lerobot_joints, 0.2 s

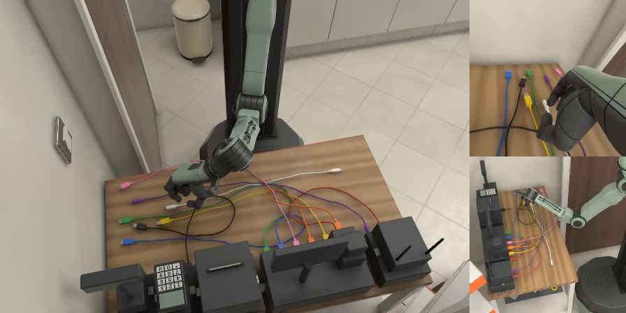R joints 15 31 95 -45 -111 92, 621 -294 67, 29 -18 -94, -53 -85 0, 7, tips 23 38 128, 24 75 131, 8 52 90, -13 48 80. Torso joints 573. Base. Camera 1149 -177 1108, -55 4 -84, 9 100 -2
{"j1.pos": 14.7, "j2.pos": 30.7, "j3.pos": 94.9, "j4.pos": -44.9, "j5.pos": -111.3, "j6.pos": 91.5, "grip.pos": 6, "thumb_x.pos": 22.5, "thumb_y.pos": 37.6, "thumb_z.pos": 128.3, "index_x.pos": 23.9, "index_y.pos": 75.2, "index_z.pos": 130.7, "middle_x.pos": 8.3, "middle_y.pos": 52.3, "middle_z.pos": 89.5, "ring_x.pos": -13.5, "ring_y.pos": 48.4, "ring_z.pos": 79.6, "t1.pos": 573.2, "forward.pos": 0.0, "left.pos": 0.0, "turn_left.pos": 0.0}

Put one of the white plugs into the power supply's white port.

{"j1.pos": 15.4, "j2.pos": 30.7, "j3.pos": 91.7, "j4.pos": -46.9, "j5.pos": -111.4, "j6.pos": 100.4, "grip.pos": 6, "thumb_x.pos": 22.4, "thumb_y.pos": 37.7, "thumb_z.pos": 128.3, "index_x.pos": 23.9, "index_y.pos": 75.1, "index_z.pos": 130.6, "middle_x.pos": 8.3, "middle_y.pos": 52.4, "middle_z.pos": 89.7, "ring_x.pos": -13.6, "ring_y.pos": 48.6, "ring_z.pos": 80.0, "t1.pos": 573.2, "forward.pos": 0.1, "left.pos": 0.0, "turn_left.pos": 0.0}
